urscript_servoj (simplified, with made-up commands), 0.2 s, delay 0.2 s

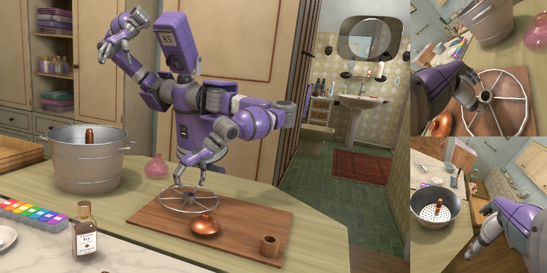R joints 158 42 -75 112 -76 115 -95, 345 -135 444, 0 0 -100, 97 -25 0, 96, tips 15 -12 123, 21 106 124, 4 106 125, -13 107 122. L joints 110 96 -97 113 102 -49 -25, 402 372 80, -1 0 -100, -80 59 1, 58, tips 15 -10 124, 21 -83 125, 4 -83 125, -13 -83 122. Torso joints 475. Base. Camera 1160 1014 505, -76 -60 -25, -63 77 9
right: servoj([2.7605, 0.7282, -1.3135, 1.9634, -1.3183, 2.0135, -1.6528])
right: rq_move(0)
right: set_thumb([0.015, -0.012, 0.123])
right: set_index([0.021, 0.106, 0.124])
right: set_middle([0.004, 0.106, 0.125])
right: set_ring([-0.013, 0.107, 0.122])
left: servoj([1.9183, 1.6683, -1.6861, 1.9792, 1.7756, -0.8613, -0.4291])
left: rq_move(101)
left: set_thumb([0.015, -0.010, 0.124])
left: set_index([0.021, -0.083, 0.125])
left: set_middle([0.004, -0.083, 0.125])
left: set_ring([-0.013, -0.083, 0.122])
set_torso([0.475])
set_base([0.000, 0.000, 0.0000])

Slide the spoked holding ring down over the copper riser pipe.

left: servoj([1.9062, 1.6661, -1.6944, 1.9755, 1.7715, -0.8442, -0.4363])
left: rq_move(102)
left: set_thumb([0.016, -0.010, 0.124])
left: set_ring([-0.012, -0.083, 0.122])
set_base([0.000, 0.000, 0.0001])
